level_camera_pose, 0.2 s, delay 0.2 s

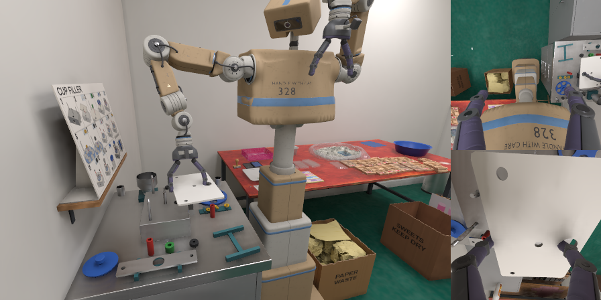R -135 368 733, 10 96 -27, 94 0 35, 106, tips 0 -62 146, 0 61 147. L 350 -30 771, 0 100 0, -97 0 -25, 126, tips 0 75 146, 0 -74 147. Base. Camera 1409, 0 30 95, 100 0 0
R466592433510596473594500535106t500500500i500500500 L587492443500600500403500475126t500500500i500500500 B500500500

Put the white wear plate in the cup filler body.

R450588447506597475596501526091t500518502i500473501
